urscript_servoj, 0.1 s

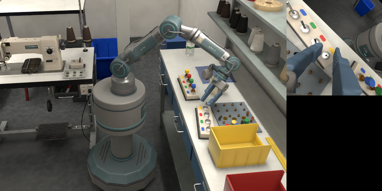R joints 13 40 80 -22 89 -49, 523 -209 88, -52 -27 -81, -63 76 15, 34. Torso joints 14. Camera 357 -1580 1025, -10 82 -56, 99 12 0
servoj([0.2239, 0.6999, 1.3972, -0.3924, 1.5519, -0.8481])
rq_move(158)
set_torso([0.014])

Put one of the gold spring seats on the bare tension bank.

servoj([0.2421, 0.7070, 1.3322, -0.3485, 1.6223, -0.8164])
